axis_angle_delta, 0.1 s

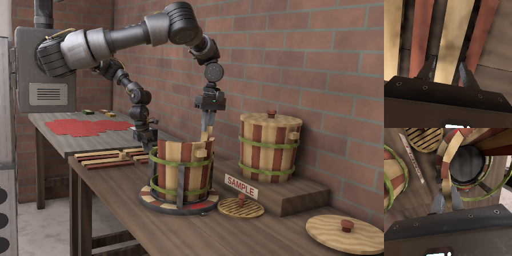R 590 -263 1041, -7 -1 -100, -99 -9 7, 16. L 546 246 816, 28 3 -96, 10 -99 0, 55. Base. Camera -69 -1456 1311, 44 88 -20, 90 -44 6

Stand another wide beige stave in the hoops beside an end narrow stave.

right position: 0.1 -0.1 -1.8; gripper: 0.0
left position: -1.0 -0.1 -1.3
base: 0.0 0.0 0.0
